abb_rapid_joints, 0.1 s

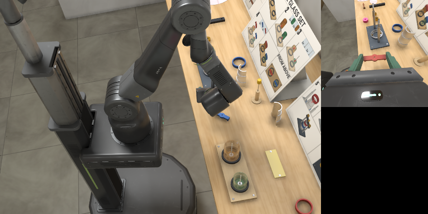R joints -1 42 112 69 56 32, 360 154 96, -3 78 -63, 100 4 0, 67. Torso joints 473. Camera 332 -775 1226, -11 60 -79, 99 4 -11
MoveAbsJ [-0.6,41.5,112.4,69.3,56.4,31.5], vmax, fine, tool0;
g_MoveTo 67.0;
Set_torso [472.6];

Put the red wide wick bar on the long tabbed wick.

MoveAbsJ [5.3,39.7,114.9,72.7,55.2,31.5], vmax, fine, tool0;
g_MoveTo 57.1;
